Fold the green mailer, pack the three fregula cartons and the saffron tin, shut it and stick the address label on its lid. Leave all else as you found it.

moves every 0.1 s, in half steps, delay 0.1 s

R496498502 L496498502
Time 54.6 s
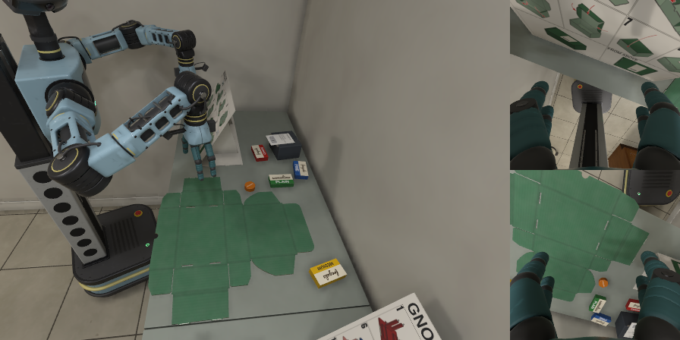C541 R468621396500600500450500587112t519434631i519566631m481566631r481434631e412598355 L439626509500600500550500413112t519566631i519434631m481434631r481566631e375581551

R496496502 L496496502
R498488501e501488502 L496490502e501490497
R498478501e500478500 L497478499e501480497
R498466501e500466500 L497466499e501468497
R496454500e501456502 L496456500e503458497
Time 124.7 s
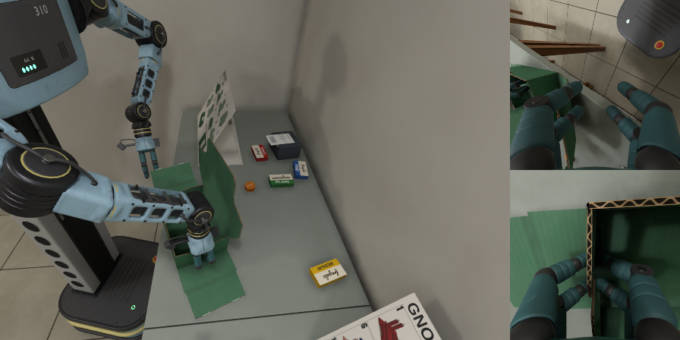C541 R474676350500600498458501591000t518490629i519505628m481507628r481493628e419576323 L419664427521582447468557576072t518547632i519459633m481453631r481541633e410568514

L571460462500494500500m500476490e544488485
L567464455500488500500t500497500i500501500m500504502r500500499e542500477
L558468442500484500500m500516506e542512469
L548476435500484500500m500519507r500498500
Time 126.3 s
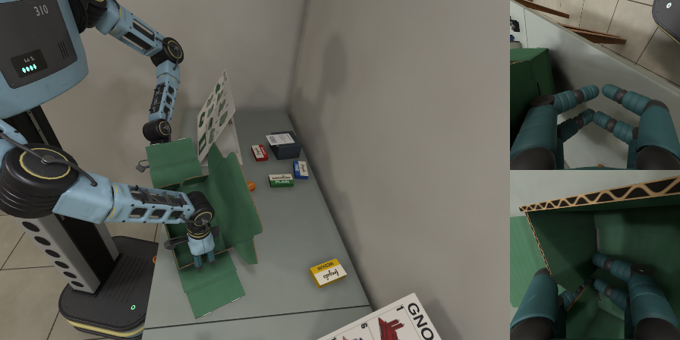C541 R474676350499600500458500591000t518489629i519504626m481506626r481491629e419576323 L445664398526581447462559571000t518513622i519500617m481494623r481504615e427580491

Lt500523499i500448496m500468497r500531505
R492516502498502499500 Li500463492m500485498r500516501
Li500477493m500494499
Li500476493
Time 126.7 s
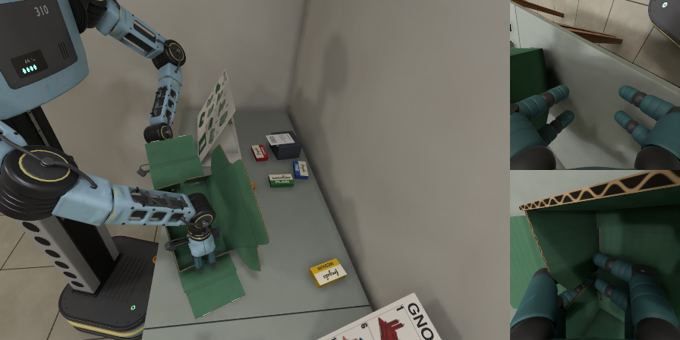C541 R475676350498600502458498591001t518488629i519505627m481507626r481491629e419576322 L445665397526582449461557572058t518537620i519463618m481463620r481536620e428580490

L497496503
L490498519i500476493
L484500535i500476493
L477500549
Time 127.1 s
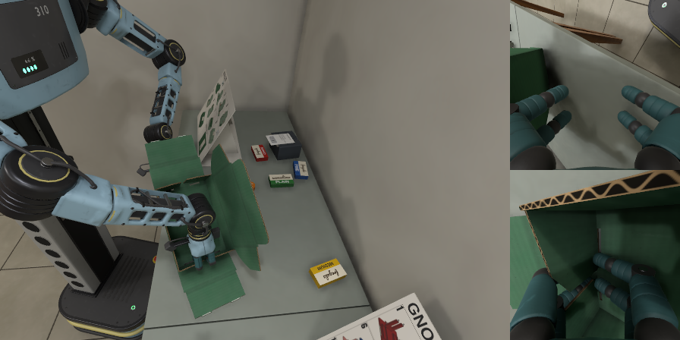C541 R475676350499600502458498591001t518488629i519505627m481507627r481491629e419576322 L444665399526582449461557572060t518538620i519462619m481462620r481538620e426580493

L476502553i500477494
L476504553
L476504551500502502500e482480535
L473506550e481480533
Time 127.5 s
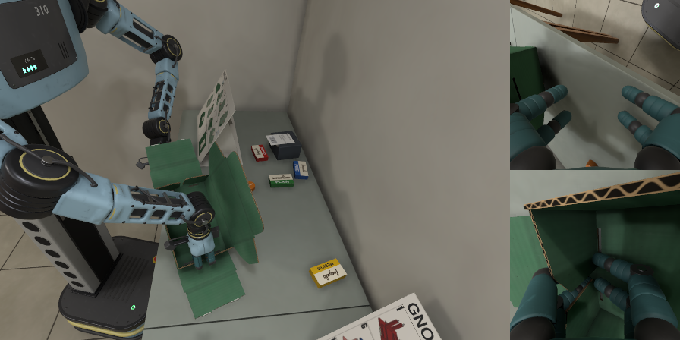C541 R474676350500600499458500591000t518488629i519504627m481506627r481491629e419576323 L440666408526582449461557572062t518538620i519460620m481462620r481538620e422577500

L473508550e479482532
R492516502 L473512548
L471514548502500501500i500480493
L470516545
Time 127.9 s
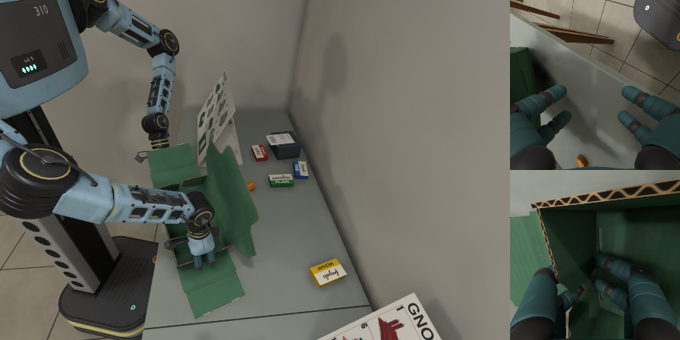C541 R474676350500600499458501591000t518488629i519504627m481506627r481491629e419576323 L435667416524582449461557573062t518538620i519460620m481462620r481538620e418574505

L470516545504500501500
L470516545i500481494
L468516545504500501500
L468514545i500483495
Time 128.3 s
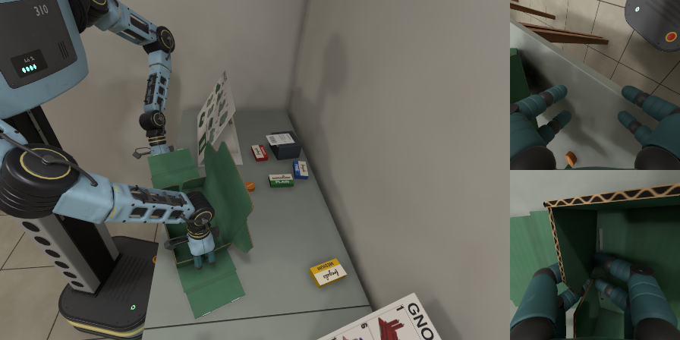C541 R475676350500600499458501591000t518489629i519504627m481507627r481491629e419576323 L430670425524583450461555574062t518538620i519460620m481462620r481538620e413573509

L468512545505500503500i500494499
L468506545505500503500i500499500
L468502545507500504500i500501500
L467498543507500504500
